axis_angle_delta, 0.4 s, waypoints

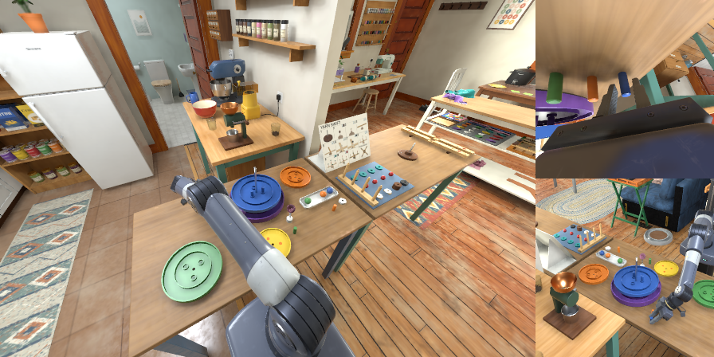R 777 54 32, 39 -50 -77, 78 62 -1, 29. Base. Head -30 42. Camera 15 113 749, 64 -37 -67, -49 -87 0

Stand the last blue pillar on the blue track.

position: 0.0 0.0 0.0; gripper: 0.0
base: 0.0 0.0 0.0
